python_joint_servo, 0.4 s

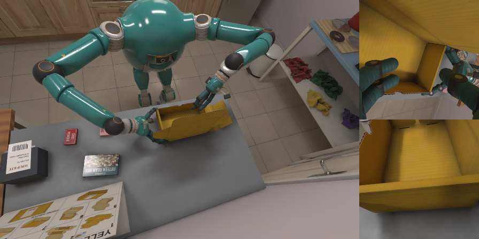R joints 112 80 -87 99 -29 50 -159, 531 -111 45, -3 81 -59, 100 -3 -9, 126, tips 0 -87 138, 12 82 141, -12 81 142. L joints 121 79 -68 118 -77 52 2, 522 57 154, 33 -61 -72, 25 -67 69, 51, tips 0 34 146, 12 -34 146, -12 -33 146. Torso joints 349. Base. Camera 810 -226 798, -35 26 -90, 31 94 15
right.servo_j([1.957, 1.401, -1.522, 1.729, -0.504, 0.865, -2.767])
right.gripper.move(0.126)
right.move_thumb(0.000, -0.087, 0.138)
right.move_index(0.012, 0.082, 0.141)
right.move_middle(-0.012, 0.081, 0.142)
left.servo_j([2.105, 1.381, -1.192, 2.056, -1.347, 0.913, 0.042])
left.gripper.move(0.051)
left.move_thumb(0.000, 0.034, 0.146)
left.move_index(0.012, -0.034, 0.146)
left.move_middle(-0.012, -0.033, 0.146)
torso.move(0.349)
base.move(0.000, 0.000, 0.000)

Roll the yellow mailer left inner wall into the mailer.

right.servo_j([1.953, 1.398, -1.524, 1.727, -0.505, 0.863, -2.768])
right.move_thumb(0.000, -0.080, 0.141)
right.move_index(0.012, 0.076, 0.144)
right.move_middle(-0.012, 0.075, 0.145)
left.servo_j([2.029, 1.561, -1.170, 1.961, -1.085, 1.076, -0.479])
left.move_index(0.012, -0.034, 0.147)
